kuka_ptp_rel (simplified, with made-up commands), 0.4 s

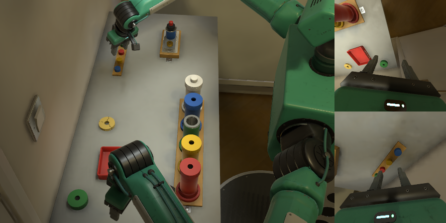R joints 102 37 -112 85 -100 74 -95, 726 -276 83, 28 -20 -94, 57 82 0, 44. L joints 120 79 -105 121 98 -91 28, 475 399 210, 17 -4 -99, 25 97 0, 71. Torso joints 543. Camera 267 815 1085, 15 -63 -76, -97 -24 1

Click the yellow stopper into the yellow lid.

R: PTP_REL {A1 -1.66, A2 -0.29, A3 -0.29, A4 -2.02, A5 -0.67, A6 -1.60, A7 -1.02}
